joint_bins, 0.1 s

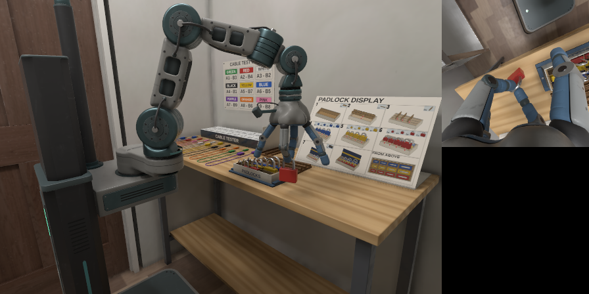R joints 84 -43 11 105 0 64 -61, 347 -405 940, 1 -1 -100, 94 33 0, 2, tips 0 -12 155, 97 0 156, 0 9 154, -97 0 156. Torso joints 530. Base. Camera -239 -817 1146, 61 75 -24, 77 -64 -4

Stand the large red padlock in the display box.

123 124 118 139 127 127 149 0 128 128 128 128 128 128 128 129 129 128 128 128 128 128 128 128
